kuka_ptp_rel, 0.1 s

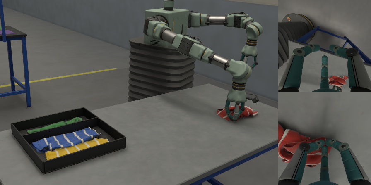R joints 83 32 -104 38 -105 88 -76, 638 -389 15, 0 0 -100, -57 -82 0, 3, tips 0 -9 146, 8 5 146, -9 5 146. L joints 95 25 -97 87 -116 105 59, 530 108 134, -6 0 -100, 87 49 -5, 31, tips 0 24 147, 20 -11 147, -21 -12 147. Torso joints 394. Base. Camera 1041 -1871 655, -51 79 -34, 83 55 4

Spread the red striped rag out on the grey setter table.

R: PTP_REL {A1 0.15, A2 0.05, A3 -0.05, A4 -0.02, A5 0.00, A6 0.16, A7 -0.13}
R: GRIP(30.2)
